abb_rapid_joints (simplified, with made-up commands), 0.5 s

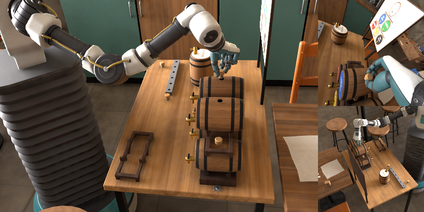R joints 46 50 72 60 -91 -30, 528 -542 292, -1 0 -100, 94 35 -1, 16, tips 15 29 124, 24 60 125, 6 60 125, -10 43 56, -22 42 51. Torso joints 369. Base. Camera -51 -1364 918, 30 74 -60, 89 -44 -10
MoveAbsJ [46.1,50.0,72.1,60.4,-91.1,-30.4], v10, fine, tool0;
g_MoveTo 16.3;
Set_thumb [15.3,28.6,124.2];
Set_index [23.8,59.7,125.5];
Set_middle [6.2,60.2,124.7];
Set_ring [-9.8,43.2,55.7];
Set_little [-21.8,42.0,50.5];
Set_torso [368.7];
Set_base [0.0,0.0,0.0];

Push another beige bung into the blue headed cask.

MoveAbsJ [46.2,49.2,70.5,59.7,-90.2,-31.6], v20, fine, tool0;
g_MoveTo 1.6;
Set_thumb [17.2,44.1,119.4];
Set_index [21.6,48.6,121.4];
Set_middle [5.9,54.4,122.2];
Set_ring [-10.0,42.7,55.8];
Set_little [-21.3,41.7,50.8];
